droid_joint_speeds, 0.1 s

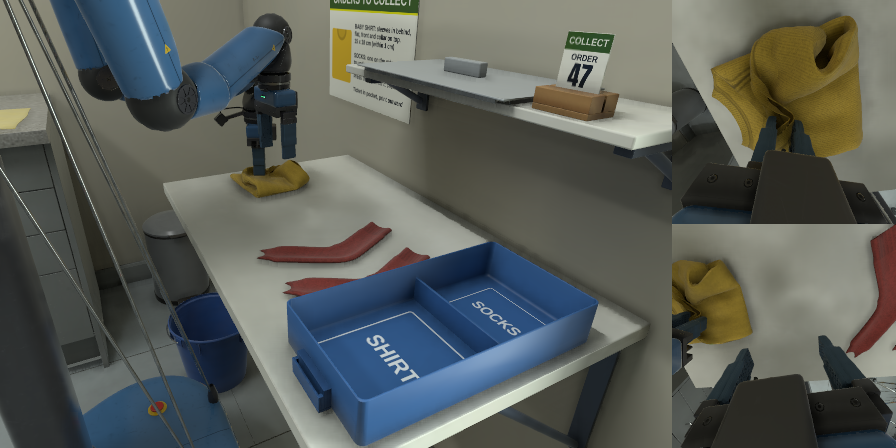R joints -38 13 95 0 -109 31, 418 51 967, 0 -1 -100, 12 -99 1, 89. L joints 3 1 91 0 -92 -25, 436 233 857, -1 0 -100, -38 -93 0, 22. Torso joints 806. Base. Camera 73 -860 1257, 43 79 -44, 88 -47 1

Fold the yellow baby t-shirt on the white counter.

[0.00, 0.00, 0.00, 0.00, 0.00, 0.00, 0.05, 0.01, -0.01, 0.01, -0.03, 0.03, -0.01, 0.87, 0.000, 0.000, 0.000, 0.00]
